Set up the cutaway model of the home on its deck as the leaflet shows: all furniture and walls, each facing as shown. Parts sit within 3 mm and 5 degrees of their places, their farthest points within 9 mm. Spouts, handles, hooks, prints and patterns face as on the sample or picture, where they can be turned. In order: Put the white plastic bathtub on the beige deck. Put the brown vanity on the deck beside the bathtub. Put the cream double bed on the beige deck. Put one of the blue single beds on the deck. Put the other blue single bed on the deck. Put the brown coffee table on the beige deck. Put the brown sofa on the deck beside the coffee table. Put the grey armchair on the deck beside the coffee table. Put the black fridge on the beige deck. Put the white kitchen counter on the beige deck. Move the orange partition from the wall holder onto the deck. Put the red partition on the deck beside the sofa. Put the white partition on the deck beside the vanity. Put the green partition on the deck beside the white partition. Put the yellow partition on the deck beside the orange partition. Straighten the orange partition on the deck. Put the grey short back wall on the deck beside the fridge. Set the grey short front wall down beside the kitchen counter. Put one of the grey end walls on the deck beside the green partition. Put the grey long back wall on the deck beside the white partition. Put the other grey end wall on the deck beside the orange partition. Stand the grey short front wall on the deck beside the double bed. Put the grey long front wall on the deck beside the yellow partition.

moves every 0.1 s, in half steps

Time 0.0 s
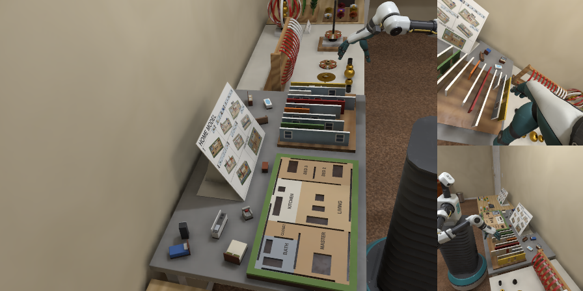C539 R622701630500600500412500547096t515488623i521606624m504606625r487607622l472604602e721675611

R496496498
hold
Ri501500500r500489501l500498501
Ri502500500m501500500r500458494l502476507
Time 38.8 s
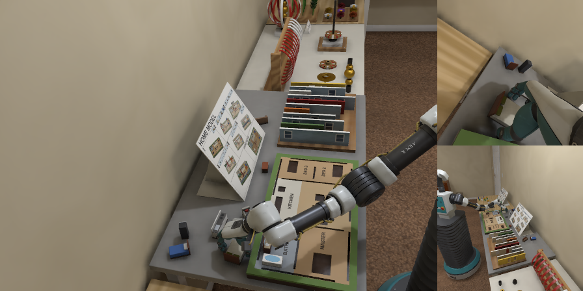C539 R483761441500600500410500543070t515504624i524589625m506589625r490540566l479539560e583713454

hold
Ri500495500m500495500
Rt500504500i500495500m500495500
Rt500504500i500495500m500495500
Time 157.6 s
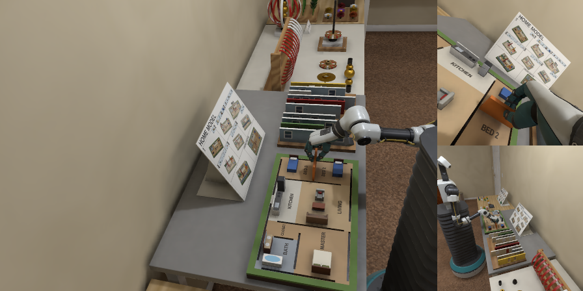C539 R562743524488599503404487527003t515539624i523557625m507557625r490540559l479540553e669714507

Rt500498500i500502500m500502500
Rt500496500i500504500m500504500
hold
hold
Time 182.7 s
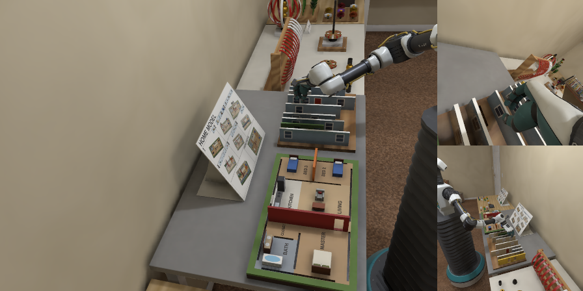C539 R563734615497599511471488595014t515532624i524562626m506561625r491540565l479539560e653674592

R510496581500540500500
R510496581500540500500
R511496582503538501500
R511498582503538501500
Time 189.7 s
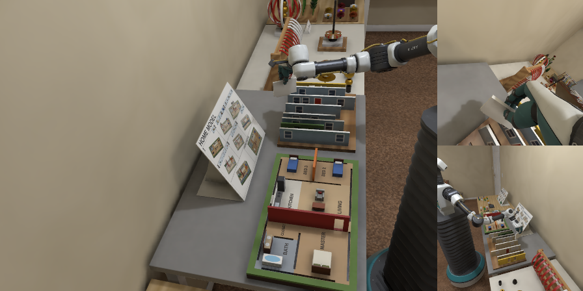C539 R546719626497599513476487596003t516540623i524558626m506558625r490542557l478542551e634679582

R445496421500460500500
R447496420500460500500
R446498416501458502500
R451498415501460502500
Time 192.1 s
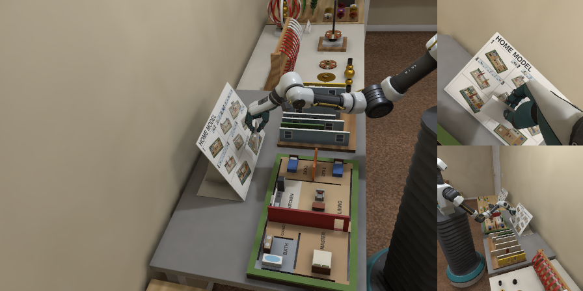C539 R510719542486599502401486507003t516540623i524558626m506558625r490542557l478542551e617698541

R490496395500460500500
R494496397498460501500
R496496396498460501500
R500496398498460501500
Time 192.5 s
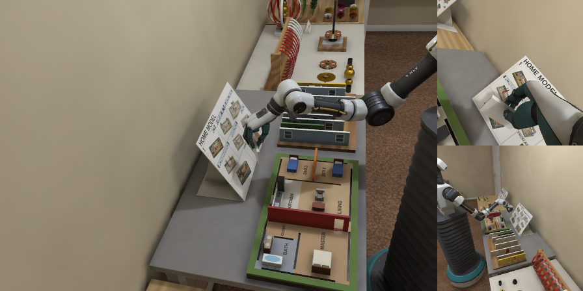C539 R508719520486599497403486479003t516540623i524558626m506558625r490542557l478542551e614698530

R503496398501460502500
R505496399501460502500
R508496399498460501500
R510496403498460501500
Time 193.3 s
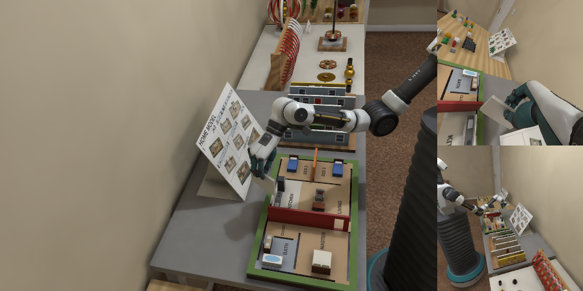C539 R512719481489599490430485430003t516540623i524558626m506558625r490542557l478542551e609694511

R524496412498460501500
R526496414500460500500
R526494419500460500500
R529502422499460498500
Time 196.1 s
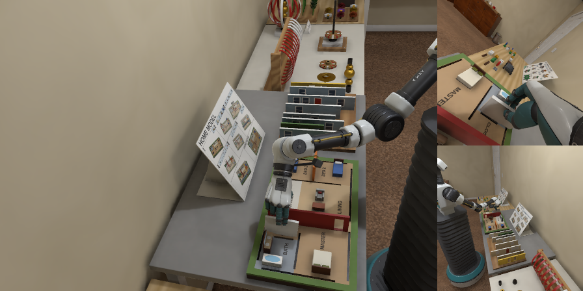C539 R522739450489598484477481404003t516540623i524558626m506558625r490542557l478542551e607688496

R507510495
R503506498499500503500
R502504499
R502506499
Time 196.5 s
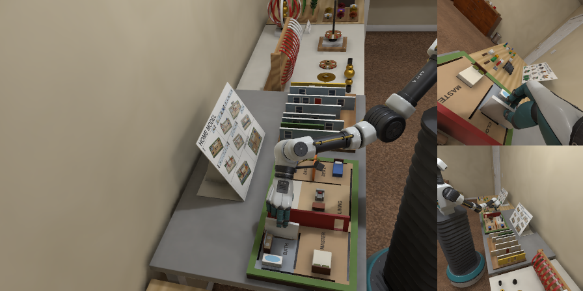C539 R522741449487598483478480405003t516540623i524558626m506558625r490542557l478542551e609689497

R504506499
R504504499
hold
hold
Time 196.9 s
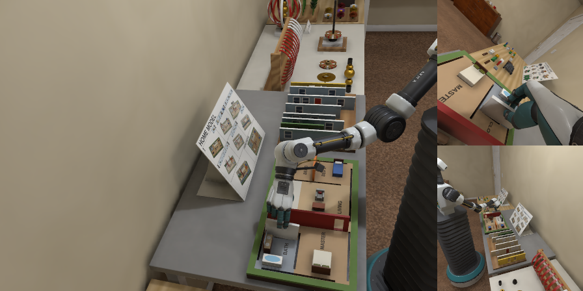C539 R523742449487598483478480405003t516540623i524558626m506558625r490542557l478542551e609689497

R503502498499500496500
R502504499500500493500
R500504500499500491500
R498502501497500492500
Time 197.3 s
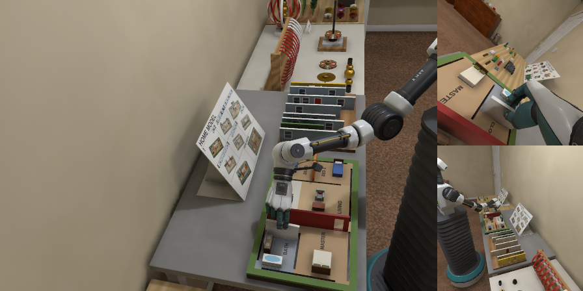C539 R523743449491598482477480405003t516540623i524558626m506558625r490542557l478542551e606687497

R497504502497500492500
R496504501498500494500
R497506499499500496500
R497506499499500496500
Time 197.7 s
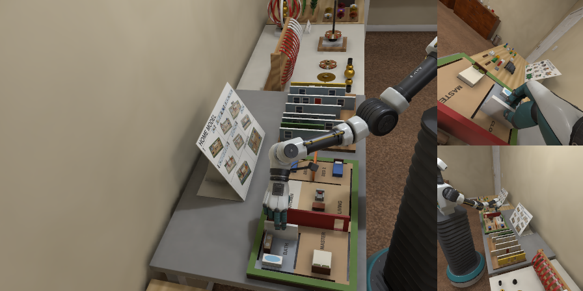C539 R521744450495598481476480405003t516540623i524558626m506558625r490542557l478542551e602682498

R500506500
R502506499
R503506501
hold
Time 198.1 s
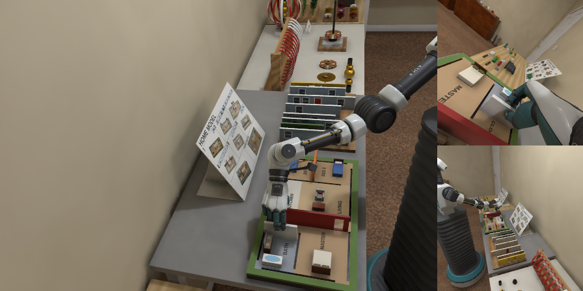C539 R521744450496598480476480405003t516541623i524559626m506559625r490542557l478542551e600679498

R503500501
R503494501
hold
hold
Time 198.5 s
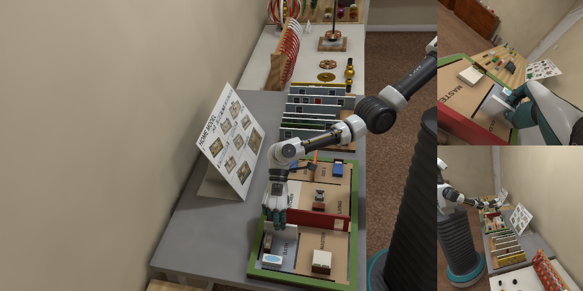C539 R521744450496598481476480405003t516541623i524559626m506559625r490542557l478542551e601680498

R503494498
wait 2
Rt501509497i499495499m500496499
Rt499500500i500499500m500499500
Rt500498500i500502500m500502500
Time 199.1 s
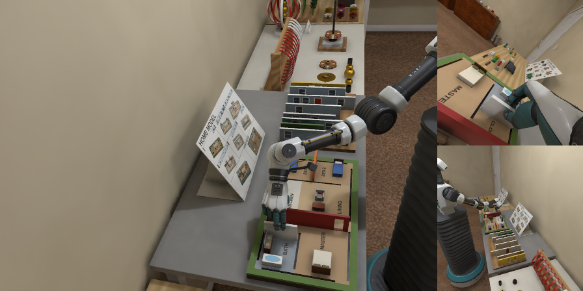C539 R521744450496598481476480405005t516539624i524559627m506559626r490542557l478542551e601681498

Rt500497500i500504500m500504500
Rm500503499
Ri500502500m500501500
Rt500497500i500500499m500499500r500500503l500500502
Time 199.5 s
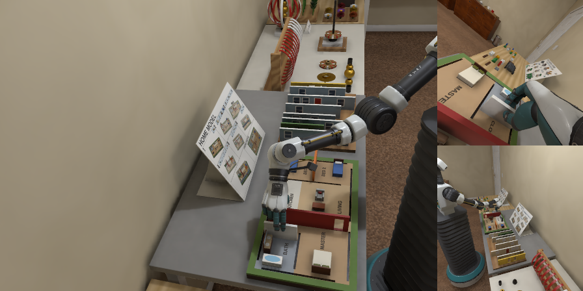C539 R521744450496598481476480405011t516537623i524563626m506562626r490542557l478542551e601681498

R502494499t500496501i500499499r500499504l500499503
R502480499t499496501l500499503
R505462504i500499500r500499505l501497504
R512450528
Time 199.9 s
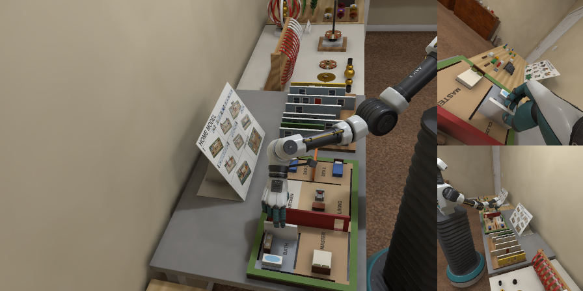C539 R521739450496598481476480405014t515533624i524562626m506561626r490540562l478539556e602682498

R520450557r500500504l501499503
R526464587503500501500r500500502
R532480602r500500502l500500502
R534494608502500499500
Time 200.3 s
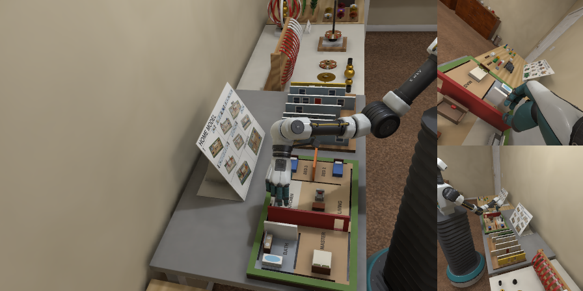C539 R526733469495598482476481405014t515533624i524561626m506561626r490540566l479539559e609693508

R534498608l500500501
R532498606502500499500
R534498608
R534496608502500499500
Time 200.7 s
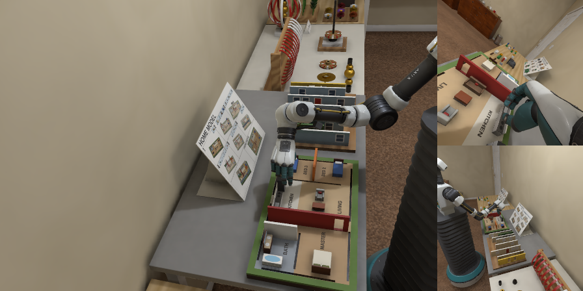C539 R533733491496598483475482405014t515533624i524561626m506561626r490540566l478539559e616699526

R532496606502500499500
R534498608
R534498608502500499500
R532498609503500498500
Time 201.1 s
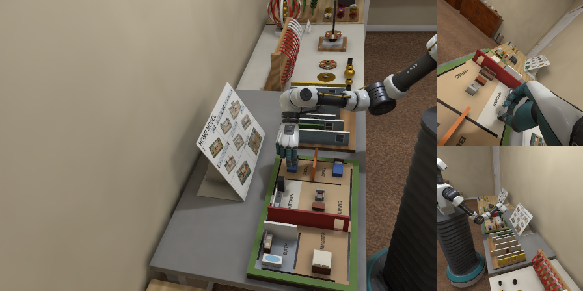C539 R539733514496599484475483405014t515533624i524561626m506561626r490540566l478539559e622699547

R532496609
R534496608503500501500
R532496606
R532498606
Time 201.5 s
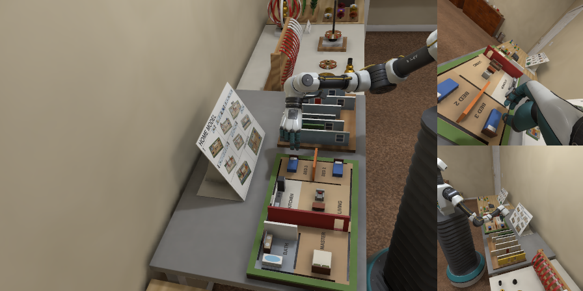C539 R546733536496599485475485404014t515533624i524561626m506561626r490540566l478539559e629691567

R531498608502500499500
R532498609
R532496609
R532496606503502501500
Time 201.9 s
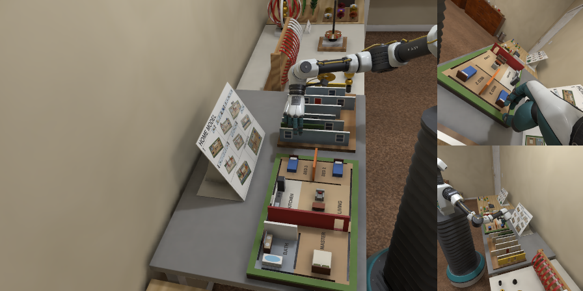C539 R552733559496599486475486404014t515533624i524561626m506561626r490540566l478539559e635679583

R534498608
R533504604
R530512596502500499500
R522520570
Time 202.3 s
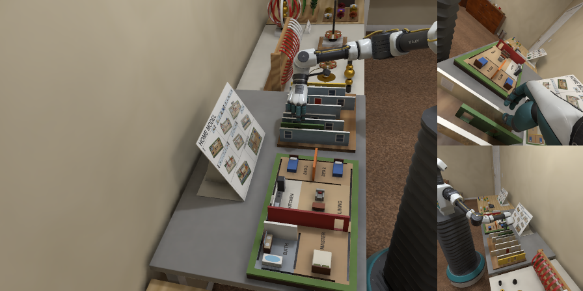C539 R558735580496599487474487404014t515533624i524561626m506561626r490540566l478539559e637669590

R514524541
R506518515
R502506503
hold
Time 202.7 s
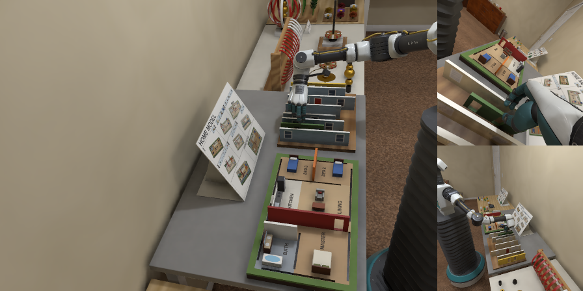C539 R559739584496599488474487404014t515533624i524561626m506561626r490540566l478539559e636671588

R503496498502500499500
hold
hold
R504516495
R505536494503500501500
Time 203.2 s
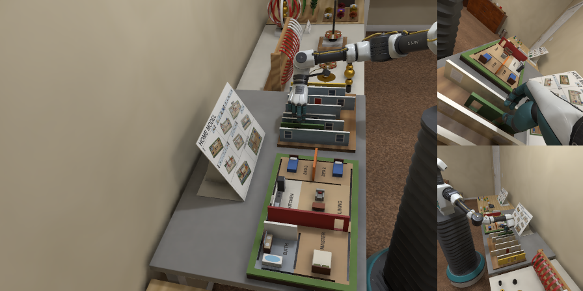C539 R559740584497599488474488404014t515533624i524561626m506561626r490540566l478539559e635672588

R505540494
R502526496
R502512499
hold
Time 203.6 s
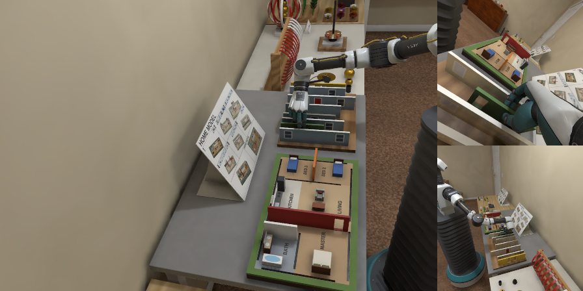C539 R560747583497599489474488404014t515533624i524561626m506561626r490540566l478539559e634676585

hold
R502496496
hold
Rt500502499i500498499m500498499
Rt501511497i499493498m500494498r500500498l501501499
Rt500502499i500498499m500498499r500501500l501500500
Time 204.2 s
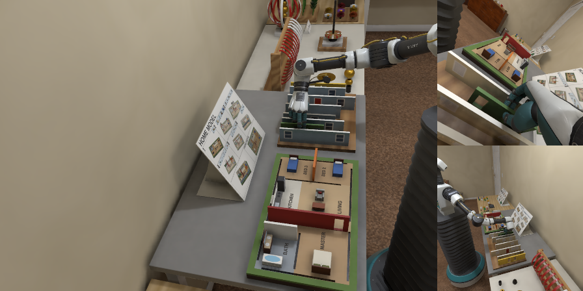C539 R560747583497599489474489404008t515536623i524559625m506559625r490540566l479539559e634676584

Rt501510497i499495499m500496498r500500499l500500499
Rt502519493i498491497m499492496r500500497l500500497
Rt503523490i498489496m499489495
Ri498489495r500500497
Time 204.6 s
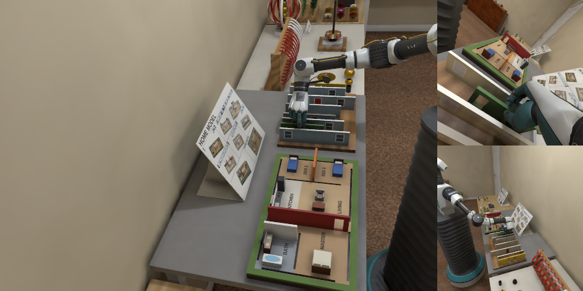C539 R560747583497599489474489404003t515540623i523557625m506557624r490540563l479539557e634676584

Rt503521490i498487495m500489495r500500497l501501498
Rl501501498
Rr500500497l501501498
Rr500501497l500500498
R502496496
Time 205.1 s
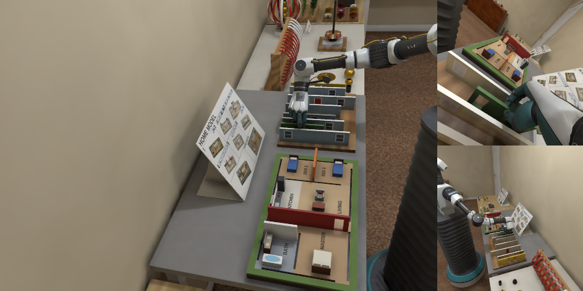C539 R560747583497599489474489404002t516540622i523557625m507557624r490540559l479540553e634676584

Rt502521491r500501498l500501498
R502494496
hold
Ri498488495r499501499l500501499
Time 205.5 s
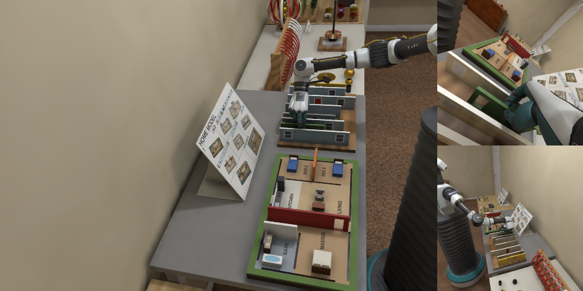C539 R560747583497599489474489404003t515539623i523557625m507557624r490541557l479541551e634676585

hold
Rt499506499
Rt502519493
Ri498490496m499491496r500501500
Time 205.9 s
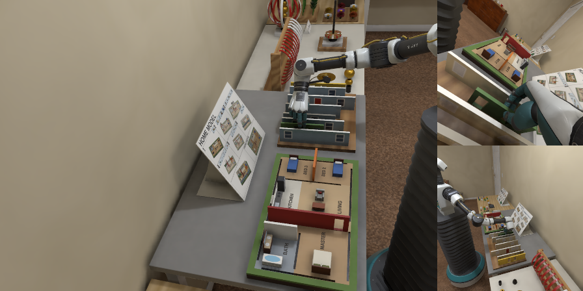C539 R560747583497599489474489404003t515537624i523555624m507555624r490542556l478542551e634676585

hold
hold
hold
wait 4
R501480497
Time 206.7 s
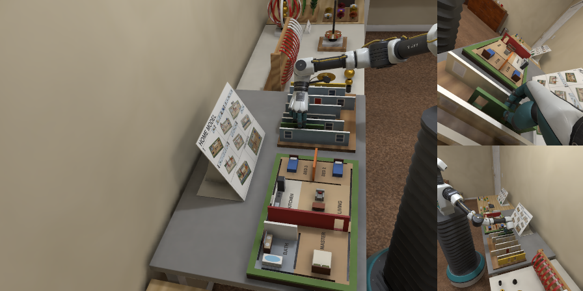C539 R560747583497599489474489404003t515538624i523556624m506556624r490543556l478542551e634676585

R502458496
R502432496500498500500
R507414493500496500500
R514406478500488500500
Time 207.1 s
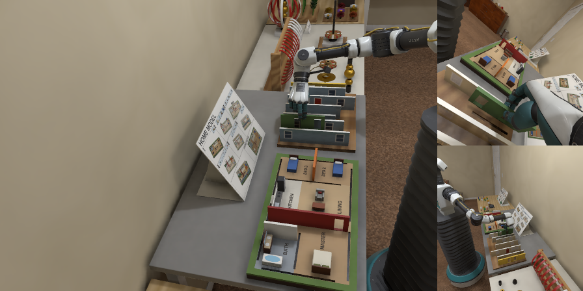C539 R560733582497599489476489404003t515538624i523556624m506556624r490543556l478542551e638668591

R526410460500480500500
R535430444500472500500
R540452438502466499500
R540468435502464499500
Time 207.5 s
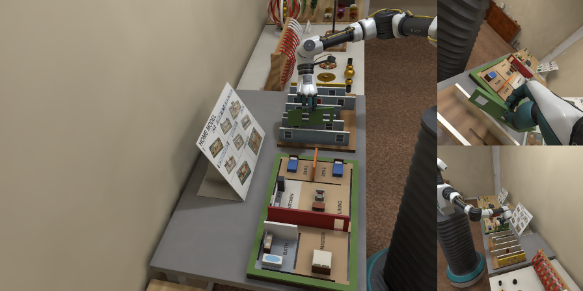C539 R567720571500600490497490401003t515538624i523556624m506556624r490543556l478542551e640652598

R538478442500468500500
R530484452500476500500
R522488468500482500500
R512492482500490500500
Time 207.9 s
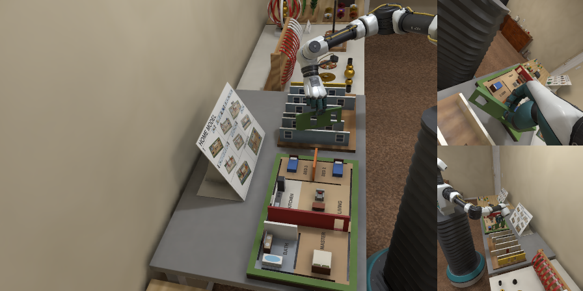C539 R572718563501600491513491401003t515538624i523556624m506556624r490543556l478542551e640647599

hold
hold
hold
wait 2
B500499505
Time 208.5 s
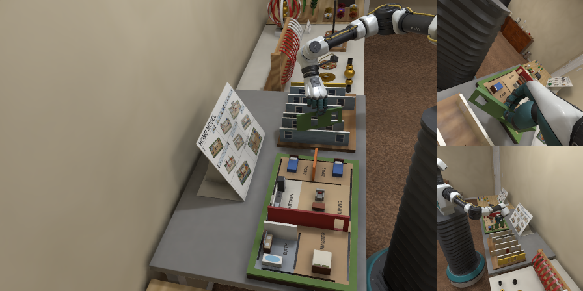C539 R573718563501600490514490401003t515538624i523556624m506556624r490543556l478542551e640648599

B500498513
B499497523
B499496532
B499495542
